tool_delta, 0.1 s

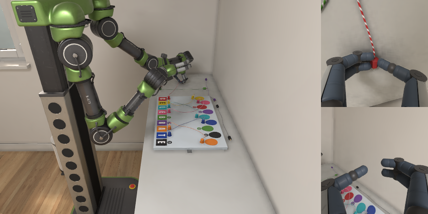R 120 383 1107, 84 -13 53, 47 -32 -82, 25, tips 0 -22 129, 12 21 130, -12 21 131. L 144 762 1724, 5 100 3, -74 2 68, 7, tips 0 14 129, 12 -9 130, -12 -13 130. Base. Camera 1629, -1 50 87, 100 3 0

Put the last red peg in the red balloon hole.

R500500500500500500501t500500500i500500500m500500500 L508495485510497494497t500498499i500503499m500501499 B500500500
